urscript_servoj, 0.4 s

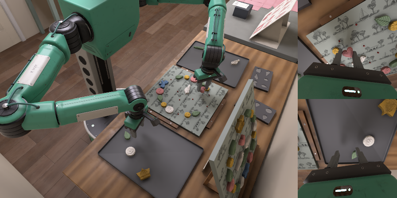R joints 89 66 -98 121 -95 83 -132, 482 -315 59, 0 0 -100, 14 -99 0, 53. L joints 96 23 -106 92 95 -76 31, 603 64 58, 0 0 -100, -59 -81 0, 34. Torso joints 612. Base. Camera 779 -651 810, -37 52 -77, 82 58 0
servoj([1.5609, 1.1433, -1.7100, 2.1087, -1.6533, 1.4451, -2.3117]) # right
rq_move(132) # right
servoj([1.6791, 0.4041, -1.8581, 1.6115, 1.6604, -1.3218, 0.5481]) # left
rq_move(177) # left
set_torso([0.612])
set_base([0.000, 0.000, 0.0000])

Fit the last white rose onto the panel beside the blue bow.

servoj([1.5239, 1.2550, -1.7094, 1.9900, -1.6672, 1.4088, -2.1889]) # right
servoj([1.6560, 0.2910, -1.8535, 1.5768, 1.6503, -1.3055, 0.4754]) # left
rq_move(253) # left
set_torso([0.613])
set_base([0.000, 0.000, -0.0001])
